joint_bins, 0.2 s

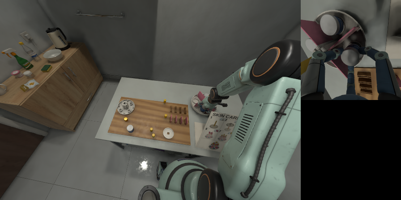R joints 15 40 112 -23 10 -130, 494 -154 866, 22 -14 -96, -70 66 -26, 42, tips 0 -29 146, 26 15 147, -25 15 146. Torso joints 319. Base. Camera 39 220 1559, 55 8 -83, 14 -99 0

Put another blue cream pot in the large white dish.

128 129 127 128 128 128 49 128 128 128 128 128 128 128 128 128 128 128 128 128
